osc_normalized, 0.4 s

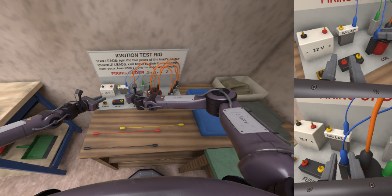R 654 93 124, 82 39 -42, 43 -90 -1, 22. L 595 276 146, 79 -45 -42, -50 -87 0, 22. Base. Head -3 48. Camera 135 -2 644, 66 -4 -75, -6 -100 0

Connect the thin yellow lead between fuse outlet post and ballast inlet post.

[-0.351, -0.212, 0.066, -0.262, 0.163, 0.172, 0.60, -0.036, -0.033, -0.009, 0.070, 0.046, -0.043, 0.60, 0.000, 0.000, 0.000, 0.000, 0.000]
